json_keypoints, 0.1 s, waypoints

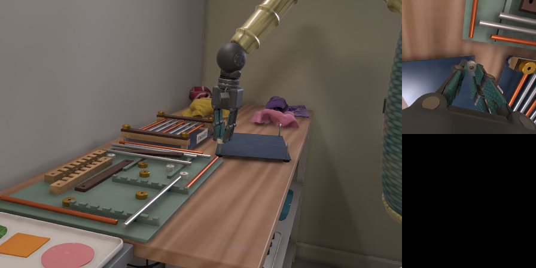R 650 -225 66, 5 0 -100, 100 3 5, 19. Base. Camera 147 862 366, 46 -86 -24, -88 -48 5
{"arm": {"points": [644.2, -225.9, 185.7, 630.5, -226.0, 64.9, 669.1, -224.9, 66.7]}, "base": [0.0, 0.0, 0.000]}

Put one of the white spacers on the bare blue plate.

{"arm": {"points": [648.5, -225.3, 186.1, 635.3, -225.9, 65.9, 666.3, -224.9, 66.5]}}
